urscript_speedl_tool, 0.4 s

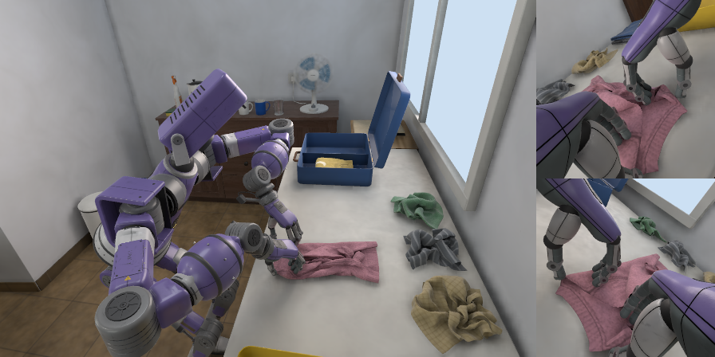R -6 666 651, -1 99 11, 91 -4 41, 40, tips 15 19 124, 21 74 125, 4 74 125, -12 75 122. L -3 667 757, -3 99 -12, -80 5 60, 40, tips 15 -19 124, 21 -74 125, 4 -74 125, -12 -75 122. Base. Camera 690, -4 49 87, 100 7 0

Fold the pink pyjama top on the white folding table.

speedl(in_tool([0.000, 0.001, 0.002, 0.00, 0.00, 0.00]), a=5) # right
rq_move(148) # right
set_thumb([0.000, 0.000, 0.000]) # right
set_index([0.000, 0.000, 0.000]) # right
set_middle([0.000, 0.000, 0.000]) # right
set_ring([0.000, 0.000, 0.000]) # right
speedl(in_tool([0.000, 0.002, 0.003, 0.00, 0.00, 0.00]), a=5) # left
rq_move(149) # left
set_thumb([0.000, 0.000, 0.000]) # left
set_index([0.000, 0.000, 0.000]) # left
set_middle([0.000, 0.000, 0.000]) # left
set_ring([0.000, 0.000, 0.000]) # left
set_base([0.000, 0.000, 0.000])
